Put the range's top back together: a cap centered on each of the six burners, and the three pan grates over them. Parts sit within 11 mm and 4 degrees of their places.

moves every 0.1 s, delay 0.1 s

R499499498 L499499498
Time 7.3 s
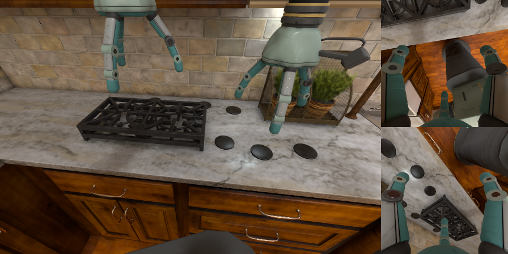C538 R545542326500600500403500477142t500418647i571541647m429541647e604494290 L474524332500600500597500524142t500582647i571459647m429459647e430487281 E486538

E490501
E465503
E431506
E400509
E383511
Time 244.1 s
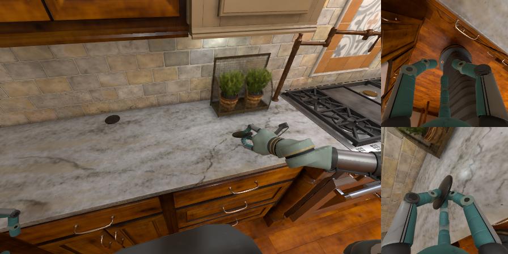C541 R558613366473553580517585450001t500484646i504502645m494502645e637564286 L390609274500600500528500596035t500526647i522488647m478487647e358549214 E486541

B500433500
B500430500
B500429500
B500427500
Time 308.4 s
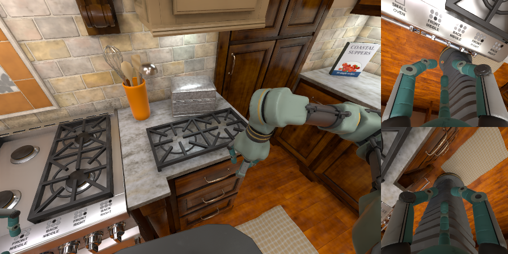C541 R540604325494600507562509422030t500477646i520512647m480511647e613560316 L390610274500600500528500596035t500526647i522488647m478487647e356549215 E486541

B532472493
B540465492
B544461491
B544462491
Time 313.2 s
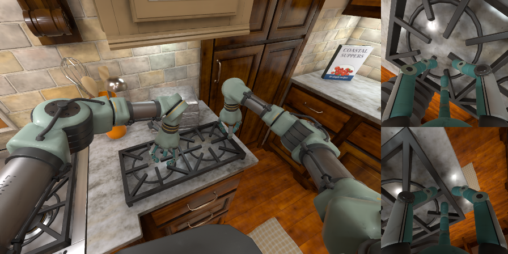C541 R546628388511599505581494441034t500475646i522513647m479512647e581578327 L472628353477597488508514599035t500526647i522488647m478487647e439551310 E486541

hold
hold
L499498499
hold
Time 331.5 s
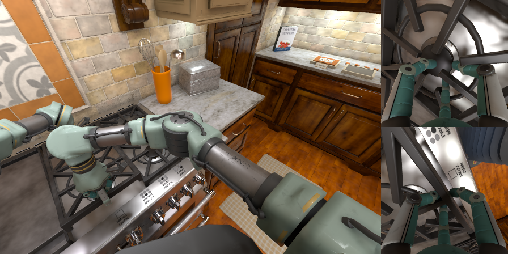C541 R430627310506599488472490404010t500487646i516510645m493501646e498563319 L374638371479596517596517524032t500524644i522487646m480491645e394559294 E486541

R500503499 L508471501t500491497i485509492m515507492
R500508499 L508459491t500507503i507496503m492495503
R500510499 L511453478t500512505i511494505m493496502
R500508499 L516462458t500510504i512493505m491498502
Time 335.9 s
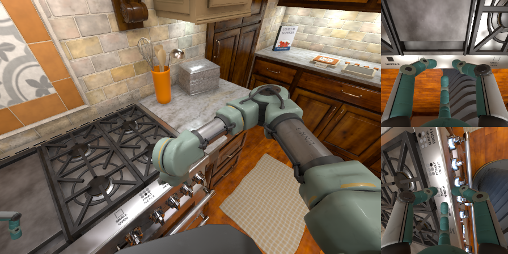C541 R493623329492591540502541409034t500475646i522513646m478512647e563556337 L392610273500600501528500596036t500526647i523487647m477487647e356548213 E486541

R567493539518490502500
R566493547518489502500
R571493549518489502500
R579492545518489502500
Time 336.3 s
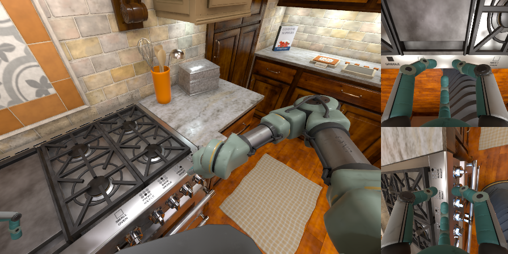C541 R514621343484581556510558419034t500475646i522513646m478512647e595562326 L392610273500600500528500596036t500526647i523487647m477487647e356548212 E486541

R586492532519489502500
R590492519519489502500
R586492503519489503500
R578492492519490503500
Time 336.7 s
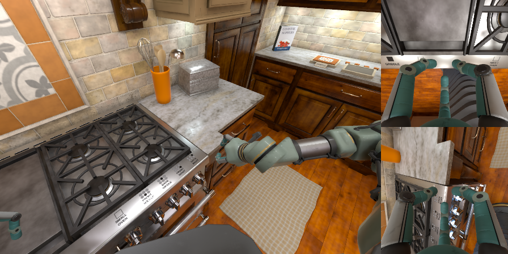C541 R541619354474568568518573434034t500475646i522513646m478512647e627561297 L391610273500600500528500596036t500526647i523487647m477487647e355548212 E486541

R562493487516491502500
R545494487513492501500
R525496492
R511498496
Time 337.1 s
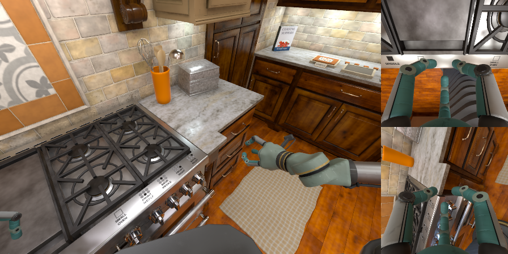C541 R561616351466555576522584450034t500475646i522513646m478512647e638556275 L391610273500600500528500596036t500526647i523487647m477487647e355548213 E486541

hold
hold
hold
hold
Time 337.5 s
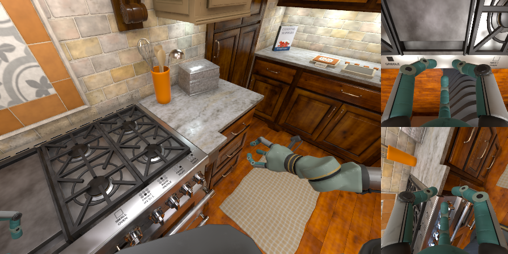C541 R563616350464554577522584451034t500475646i522513646m478512647e639555273 L391610273500600500528500596036t500526647i523487647m477487647e355548213 E486541

hold
hold
R501499499 L501499499
hold
hold
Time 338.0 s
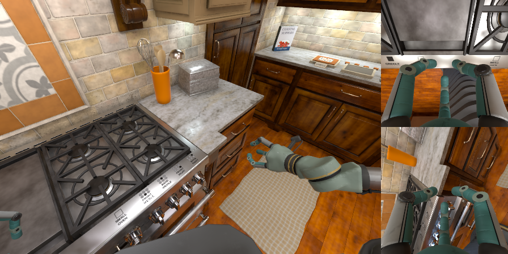C541 R563616350464553577522585451034t500475646i522513646m478512647e639555273 L391610273500600500528500596036t500526647i523487647m477487647e355548213 E486541

R501499499
hold
hold
hold
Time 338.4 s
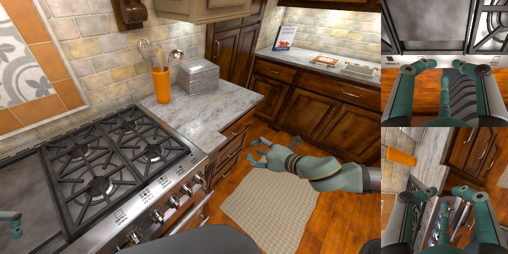C541 R563616350465553577522584451034t500475646i522513646m478512647e639555273 L392610273500600500528500596036t500526647i523487647m477487647e355548213 E486541

hold
hold
hold
hold
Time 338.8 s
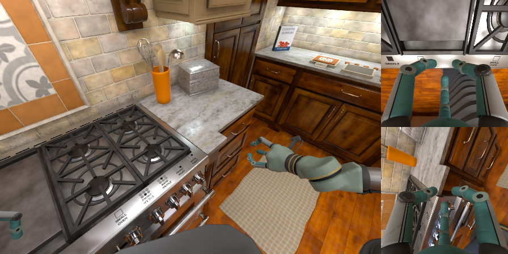C541 R563616350465554577522584451034t500475646i522513646m478512647e639555273 L392610273500600500528500596036t500526647i523487647m477487647e355548213 E486541

done
